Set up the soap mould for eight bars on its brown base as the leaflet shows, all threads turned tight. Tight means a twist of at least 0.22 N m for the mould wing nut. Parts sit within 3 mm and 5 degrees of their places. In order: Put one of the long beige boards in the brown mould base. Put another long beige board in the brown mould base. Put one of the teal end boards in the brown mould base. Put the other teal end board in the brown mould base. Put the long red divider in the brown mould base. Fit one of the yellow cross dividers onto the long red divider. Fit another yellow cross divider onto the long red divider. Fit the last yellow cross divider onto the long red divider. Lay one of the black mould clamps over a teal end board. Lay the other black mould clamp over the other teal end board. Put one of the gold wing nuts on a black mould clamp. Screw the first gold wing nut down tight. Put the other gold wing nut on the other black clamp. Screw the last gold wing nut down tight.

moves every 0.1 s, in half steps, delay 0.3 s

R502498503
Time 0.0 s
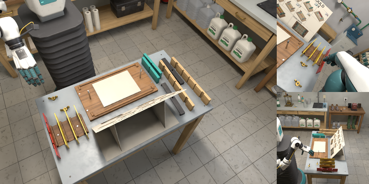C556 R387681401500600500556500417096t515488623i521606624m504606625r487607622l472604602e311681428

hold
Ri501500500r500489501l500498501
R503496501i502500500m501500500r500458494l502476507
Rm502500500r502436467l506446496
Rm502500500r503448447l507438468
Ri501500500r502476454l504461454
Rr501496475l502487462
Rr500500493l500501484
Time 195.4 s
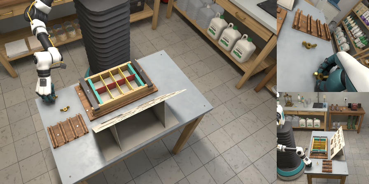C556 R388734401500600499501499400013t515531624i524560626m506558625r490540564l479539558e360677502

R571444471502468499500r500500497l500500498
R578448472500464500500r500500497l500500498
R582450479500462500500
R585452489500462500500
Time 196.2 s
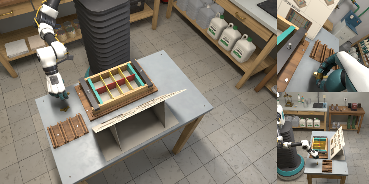C556 R413715393500600500539500408013t515531625i524560625m507558625r491540558l479540553e374678491

R586468527499466498500
R577488526499470498500
R555502520500480500500t501510497r500502499
R526502510
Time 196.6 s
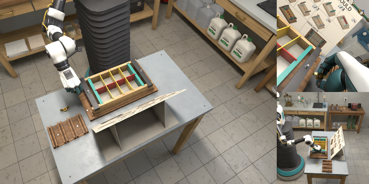C556 R432706397500600500561500421013t515531624i524560625m507558625r490541557l478541552e385681487

hold
hold
hold
hold
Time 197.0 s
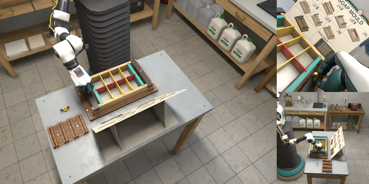C556 R441707400500600500570500429013t515531624i524560625m507558625r490543556l478542551e393684486

R501500502
R501504502500498500500
R501508502
R499510503500500500500
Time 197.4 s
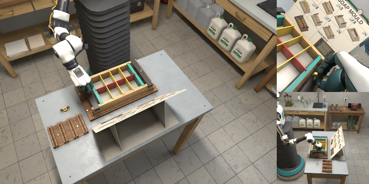C556 R441707400500600500570500428013t515531624i524560625m507558625r490543556l478542551e393684486

R499510503
R501508502
hold
hold
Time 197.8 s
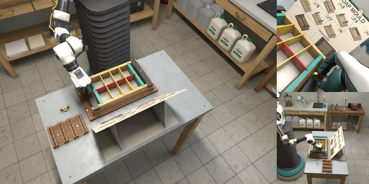C556 R441710400500600500570500429013t515531624i524560625m507558625r490543556l478542551e394684486

hold
R500500504500510500500
R500504504500520500500
R500506504500530500500
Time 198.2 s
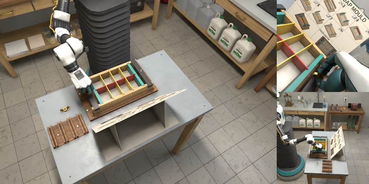C556 R441711400500600500570500429013t515531624i524560625m507558625r490543556l478542551e394684487

R501502502500536500500
R501502502500540500500
R501500502498542501500i499494498m499496498
R500500504498542501500t501511497
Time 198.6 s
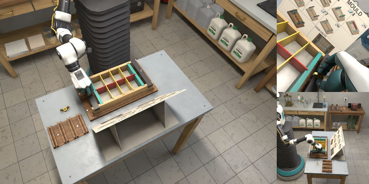C556 R441712400500600500558500419013t515531624i524560625m507558625r490543556l478542551e395686488

R499498503500538500500t502513496i499494498m499495498
R501498502500526500500t503514496i499493498m500494498
hold
hold
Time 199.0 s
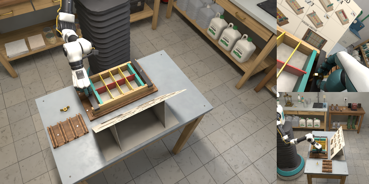C556 R441713400501600500533500406013t514531624i524559625m506559625r490543556l478542551e400690491

Ri498494498
Rt504514496
Rt502507498i499497499m500497499
R501496502t499500500i501500500m500501500
R501494502t500498500i501502500m500502500
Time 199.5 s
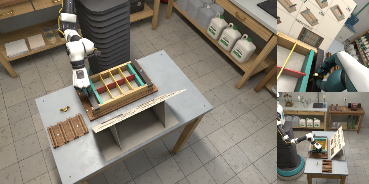C556 R441713400501600500525500403012t514531624i524558625m506558625r490543556l478542551e403691492

R499492503t500496500i500504500m500505500
R501488502t501490500i501512500m500513500r500499502l500499501
R503486501t501484500i500517500m500518500r500497503l501497503
R514488497t501489500i499514500m500514500r500498506l501498505
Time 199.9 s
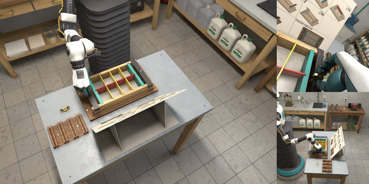C556 R441713400501600500525500403015t514530624i525559625m506559626r490543556l478542551e403691492

R528492493t500495500m500507500r500499504
R537496484
R535496476t500501500r500500502l500500502
R523496468r500500502
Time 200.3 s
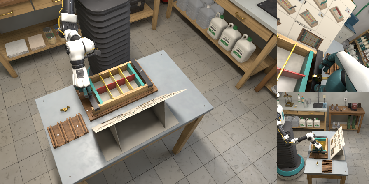C556 R441711399501600500525500403044t515516624i525575625m506576626r490540559l479539554e404691491

R509496463r500500502l500500502
R494496464t502504500r500500502l500500502
R480496468r500500502
R468496479t500505500r500500502
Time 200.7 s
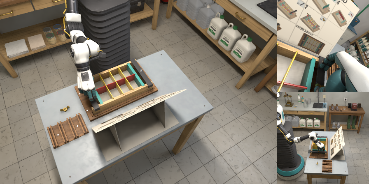C556 R448711394500600500525500403049t513513625i524577625m506577626r490541563l479539557e413688488

R461496492t499505499
R460496506t498504499
R464496522t496503499
R473498534t496500500
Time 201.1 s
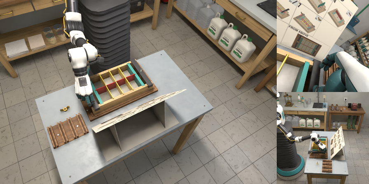C556 R445711388501600500525500403047t517515625i524577625m506577626r490541565l478539559e414684484

R485498543t495498500
R501498543t496496501
R518498540t498494501
R531498531t500493501
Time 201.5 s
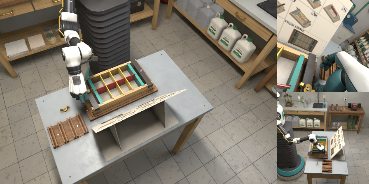C556 R438711390501600500525499403041t517522624i524577625m506577626r490541566l478539559e405686486

R539498517t501494500
R540496502t503495500
R537496488t504497500
R530496476t505499500
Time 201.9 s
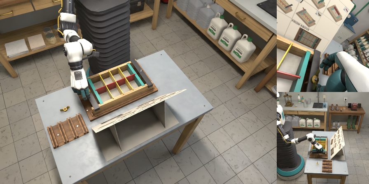C556 R440711397501600500525500403044t511519624i524577625m506577626r490541566l478539559e404690490

R518496467t505502500
R503496464t505504500
R487496464t503506500
R473496472t502507500
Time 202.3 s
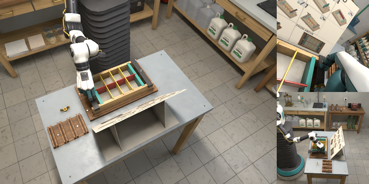C556 R447711395501600500525500403051t512511624i524577625m506577626r490541566l478539559e412689489

R463496484t499508500
R468496495t498507500
R480496502t496505500
Rt495503500
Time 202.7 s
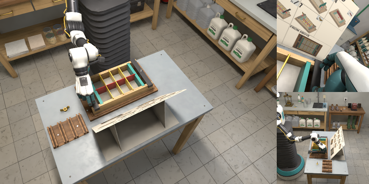C556 R446711388501600500525500403050t519513624i524577625m506577626r490541566l478539559e414685484

Rt494501500
R499496503t494499500
R497496504t495498500
R486496512t496497500
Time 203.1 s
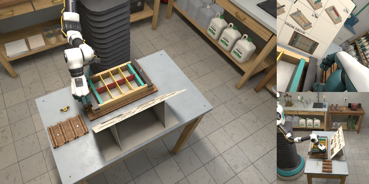C556 R442711387501600500525500403043t519520624i524577625m506577626r490541566l478539559e411684484

R476498523t497496500
R476498534t497495500
R486498540t498494500
R503496542t499494500
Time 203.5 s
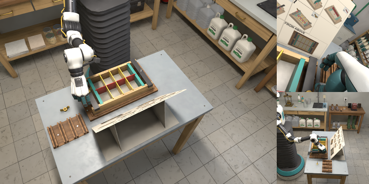C556 R441711387501600500525500403042t515521624i524577625m506577626r490541566l478539559e410685484

R517496539t500494500
R532496528t502495500
R539498517
R540496502t504497500
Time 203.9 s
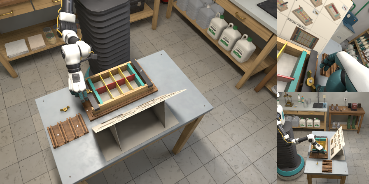C556 R437711394500600500525500403044t512518624i524577625m506577626r490541566l478539559e402688489

R538496490
R529496474t505501501
R518496467t505503501
R500496463t504505501
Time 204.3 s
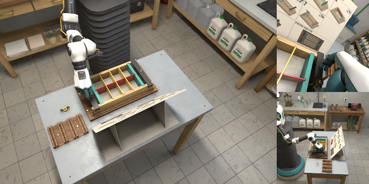C556 R444712398500600500525500403049t511513624i524577625m506577626r490541566l478539559e408690490

R488496466t503507500
R474496474t501508500
R465496483t499508499
R458496499t498507499
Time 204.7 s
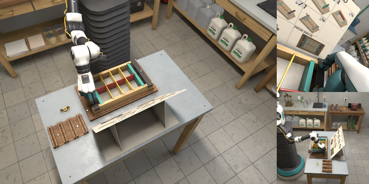C556 R448712391501600500525500403052t516510625i524577625m506577626r490541566l478539559e415687486

R459496514t496505499
R468496529t495502500
R479498540t494500500
R492498543t494497500
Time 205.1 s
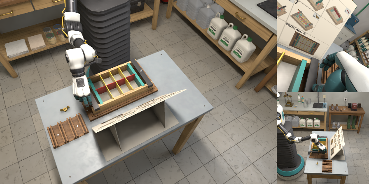C556 R442712387501600500525500403044t520518624i524577625m506577626r490541566l478539559e411684484

R507500542t494494500
R524498535t497493500
R535498526t500493501
R541496511t502493501
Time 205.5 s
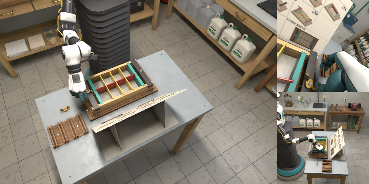C556 R438711393501600500525499403039t515523624i524577625m506577626r490541566l478539559e403688488

R539496496t503495501
R533496481t505497500
R524496470t506500500
R510496465t506502500
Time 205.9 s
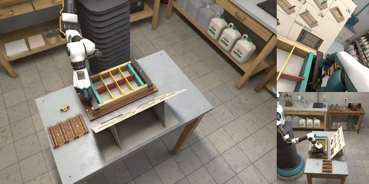C556 R443712398501600500525500403046t510516624i524577625m506577626r490541566l478539559e407690491

R495496464t505505500
R478496469t503507500
R471496477t501509500
R478496489t498509500
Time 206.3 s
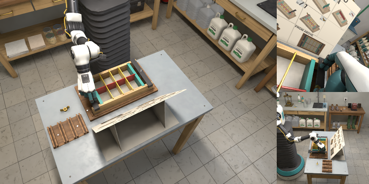C556 R448712392501600500525500403053t515509624i524577625m506578626r490541566l478539559e414687487

R489496497t497507500
Rt495505499
hold
Rt495500500
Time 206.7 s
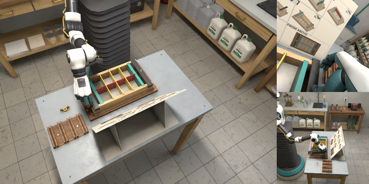C556 R444712387501600500525500403047t520516625i524577625m506577626r490541566l478539559e413684484

hold
Rt496497500
Rt496497500
Rt496496500
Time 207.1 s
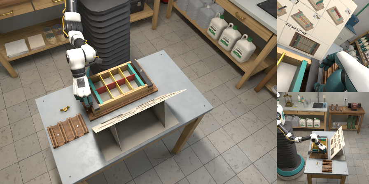C556 R444712387501600500525500403042t517521624i524577625m506577626r490541566l478539559e413684484

R494496506t497496500
R480496509t498496500
R468496516t498496500
R466496526t499496500
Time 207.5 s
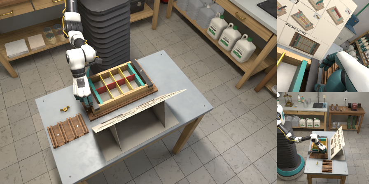C556 R444712387501600500525500403043t514519624i524577625m506577626r490541566l478539559e413684484

R477496536t498496500
R492498543t499495500
R510498542
R527496535t501496500
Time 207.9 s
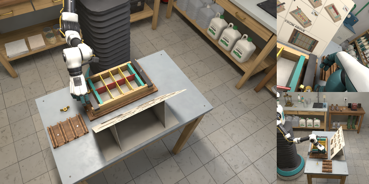C556 R439712389501600500525500403044t514518624i524577625m506577626r490541566l478539559e407686486

R536496523t502497500
R543496508
R540496494t503499500
R534496479t504500501
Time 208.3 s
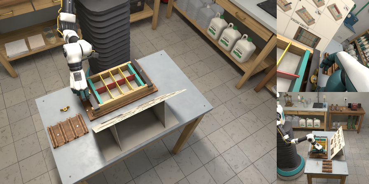C556 R439712397500600500525500403047t512515624i524577625m506577626r490541566l478539559e403690490

R522496469t505502501
R507496464t505504501
R491496464t504507500
R477496467t503511500
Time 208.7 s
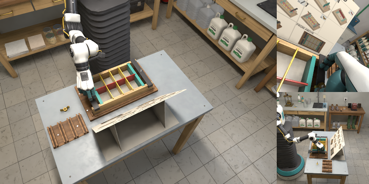C556 R447712396500600500525500403051t512511624i524577625m506577626r490541566l478539559e412689489

R472496475t500515499
R477496483498500501500t495520499
Rt494522499
Rt489525498
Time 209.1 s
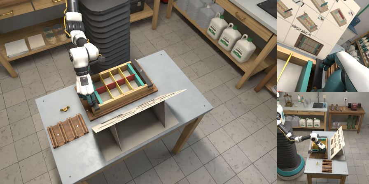C556 R446712389501600501525501403059t521503625i524577625m506577626r490541566l478539559e414685485

R491494492t487528498
Rt486529497
Rt484531496
Rt483532496
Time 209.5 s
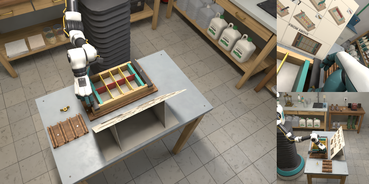C556 R445712388501600501525501403059t527503624i524577625m506577626r490541566l478539559e413684484

Rt483534495
Rt485534494
Rt484535493
R485494486t483536492
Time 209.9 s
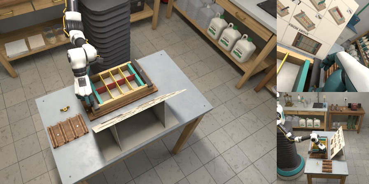C556 R445712389501600501525501403056t525507624i524577625m506577626r490541566l478539559e413685484

R480494486t482537492
R474494487t482537491
R472494486t482537491
R471494484t481536490
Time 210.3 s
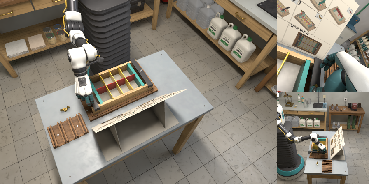C556 R445712389501600502525501403053t523510624i524577625m506577626r490541566l478539559e413685484

hold
hold
R478494481t480532491i500499500m500498500
R489494481t487515498i500496500m500495500
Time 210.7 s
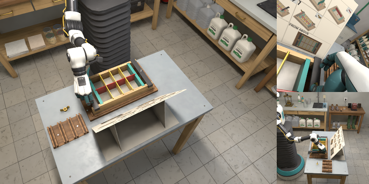C556 R444712390502600502524501403048t524514625i524577625m506577626r490541566l478539559e412685485

R501494481t489510499
R507490487t490509500i500496501m500496500
R509482495t492517498i500498500m500497499
R494460497498494501500t494533494i499491498m500491497r500500497l501501498
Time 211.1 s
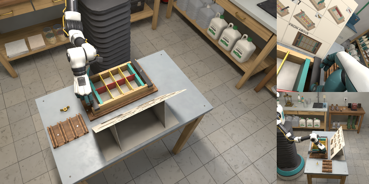C556 R444712390501600501524501403047t524514625i524576625m506576626r490541566l478539559e412685485

R472442495498490501500t497547487i498485496m499485494
R436456488497482502500t496546484i498483495m499484494r500500497l501501497
R413496489498476501500t494489503i501506502m500508503r500500502l500500502
R406528491500474500500i502512503r500500502l500499503
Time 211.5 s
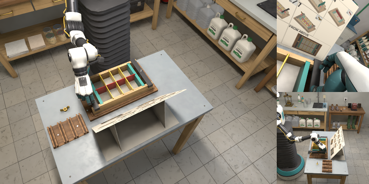C556 R446710389501600502525501403041t524514625i523571625m506570624r490541565l479539559e414684484

R411540493500476500500
R417550496500480500500t499488502r500500501
R423556498500482500500m500501500
R422560500500482500500
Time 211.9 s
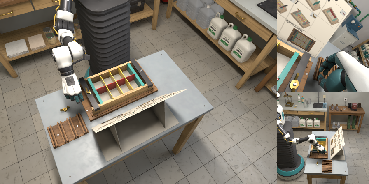C556 R431708386500600500539500408019t516534623i523567625m506567624r490541565l479540559e399681482

R427556500499484498500
R450536501
hold
R500496504498500501500
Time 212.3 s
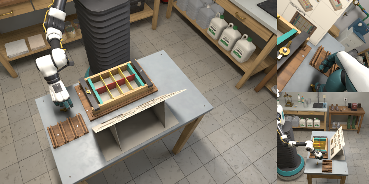C556 R415720384500600501552501414035t515522625i524572625m506572625r490541565l479539560e388678483

hold
R502496503
R501508502
R502528503500504500500
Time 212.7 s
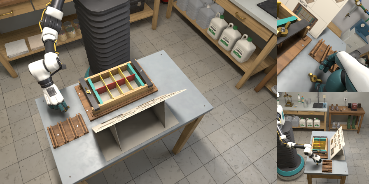C556 R408725384501600500555500416035t515522625i524572625m506572625r490541566l479539560e385677483

R502542503
R502542503
R502528503
R500512504
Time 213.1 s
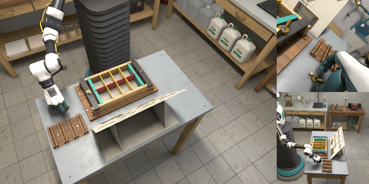C556 R408728384500600500554500416035t515522625i524572625m506572625r490541566l479539560e386677483

hold
hold
Rt500506500i500496500m500495500
hold
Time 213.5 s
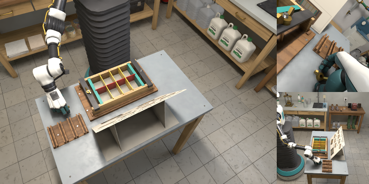C556 R409734384500600500553500415035t515522625i524572625m506572625r490541566l479539560e388679483

Ri500495500m500495500
Rt500505500i500495500m500495500
Rt500505500i500495500m500495500
Rt500505500i500495500m500495500
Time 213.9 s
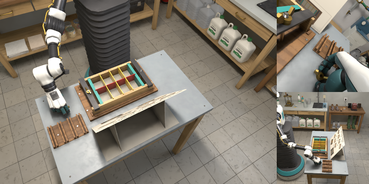C556 R408734384500600500553500415027t515526625i524568625m506568625r490541566l479539560e388679484

Rt500506500i500495500m500495500
Rt500506500i500495500m500495500
Rt500507500i500495500m500495500
Rt500505498i499499499m500498499
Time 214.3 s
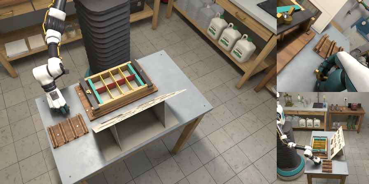C556 R408734384500600500553500415018t515530625i524563625m506562625r490541566l479539560e388679483

Rt501511497i499497499m500497498r500500499l500500498
Rt501516494i498495497m500494496r500500497
R505482504t501517495i499493498l501500497
R509454508500496500500i499492498m500493497r500500497
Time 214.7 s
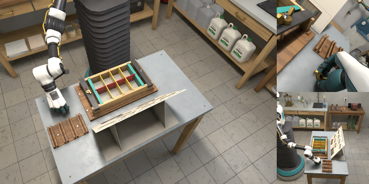C556 R408734384500600500553500415015t515531625i524561626m506560626r490541566l479539560e388679483

R517424518500486500500t501513496m500494498r500500497l501501497
R529406532500478500500t500510497i499493498m500495498
R542404543500470500500t500511497r500500497l500500498
R553408548500464500500t501513496i498492497m499494497r500500497l500500498
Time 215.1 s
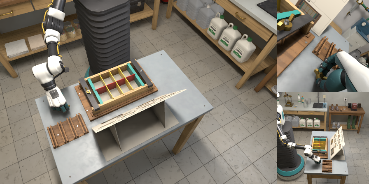C556 R410729385500600500555500416012t515533625i524561626m507560625r490540562l479539557e387679484

R563418551500460500500t501515495m499493497l500500498
R573434553500460500500t501516495i498492497r499501498l500501498
R585454553502460499500r499501498l500501498
R594468553502458499500t501515495
